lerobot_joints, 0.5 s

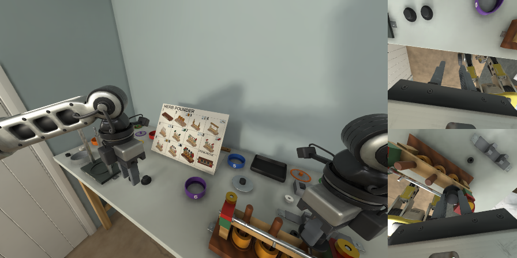R joints 122 51 -111 129 -71 82 43, 323 -173 181, -1 0 -100, 51 -86 0, 27. L joints 90 67 -71 125 -79 105 -140, 339 261 201, 0 0 -100, -34 -94 0, 34. Torso joints 371. Base. Camera 129 24 476, 87 23 -44, 26 -97 0
{"right_j1.pos": 122.1, "right_j2.pos": 50.7, "right_j3.pos": -110.9, "right_j4.pos": 129.4, "right_j5.pos": -71.3, "right_j6.pos": 81.7, "right_j7.pos": 42.6, "right_grip.pos": 24, "left_j1.pos": 89.6, "left_j2.pos": 67.2, "left_j3.pos": -71.1, "left_j4.pos": 125.4, "left_j5.pos": -79.2, "left_j6.pos": 105.3, "left_j7.pos": -140.3, "left_grip.pos": 31, "t1.pos": 371.5, "forward.pos": 0.0, "left.pos": 0.0, "turn_left.pos": 0.0}

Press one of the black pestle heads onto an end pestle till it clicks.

{"right_j1.pos": 120.4, "right_j2.pos": 50.8, "right_j3.pos": -111.9, "right_j4.pos": 129.9, "right_j5.pos": -73.6, "right_j6.pos": 80.3, "right_j7.pos": 43.1, "right_grip.pos": 0, "left_j1.pos": 89.6, "left_j2.pos": 67.0, "left_j3.pos": -71.2, "left_j4.pos": 125.2, "left_j5.pos": -79.2, "left_j6.pos": 105.4, "left_j7.pos": -140.3, "left_grip.pos": 31, "t1.pos": 371.3, "forward.pos": 0.0, "left.pos": 0.0, "turn_left.pos": 0.0}
